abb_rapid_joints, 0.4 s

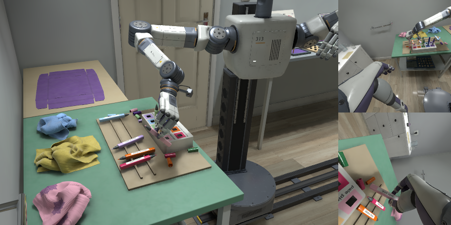R joints 47 100 -60 116 45 -45 14, 469 -561 925, 13 -58 -80, 97 26 -3, 4, tips 15 33 125, 16 59 126, 7 45 65, -10 41 58, -22 42 52. L joints -34 134 60 113 145 -55 5, 401 79 1164, -31 -16 -94, -60 80 6, 96, tips 15 12 123, 21 -106 124, 4 -106 125, -13 -107 122, -28 -104 102. Torso joints 637. Base. Camera 1357 -707 1456, -87 18 -45, 20 98 0
T_ROB_R: MoveAbsJ [46.6,100.1,-59.9,116.4,44.9,-45.5,14.5], vmax, fine, tool0;
T_ROB_R: g_MoveTo 4.3;
T_ROB_R: Set_thumb [15.1,32.7,124.7];
T_ROB_R: Set_index [15.6,59.1,125.9];
T_ROB_R: Set_middle [6.8,44.8,64.6];
T_ROB_R: Set_ring [-10.0,41.5,57.6];
T_ROB_R: Set_little [-21.9,41.6,52.2];
T_ROB_L: MoveAbsJ [-34.3,133.5,60.1,112.7,145.2,-55.1,5.1], vmax, fine, tool0;
T_ROB_L: g_MoveTo 96.0;
T_ROB_L: Set_thumb [15.0,12.0,123.1];
T_ROB_L: Set_index [21.1,-105.6,124.2];
T_ROB_L: Set_middle [4.0,-106.2,125.3];
T_ROB_L: Set_ring [-12.5,-106.9,121.5];
T_ROB_L: Set_little [-28.1,-104.4,102.2];
Set_torso [636.9];
Set_base [0.0,0.0,0.0];

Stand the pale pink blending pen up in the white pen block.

T_ROB_R: MoveAbsJ [45.6,101.8,-63.6,130.3,18.4,-60.0,28.3], vmax, fine, tool0;
T_ROB_R: g_MoveTo 0.0;
T_ROB_R: Set_thumb [16.0,41.0,122.6];
T_ROB_R: Set_index [16.5,51.0,123.9];
T_ROB_R: Set_middle [6.7,44.9,65.0];
T_ROB_R: Set_ring [-10.4,41.0,58.4];
T_ROB_R: Set_little [-21.6,41.7,52.0];
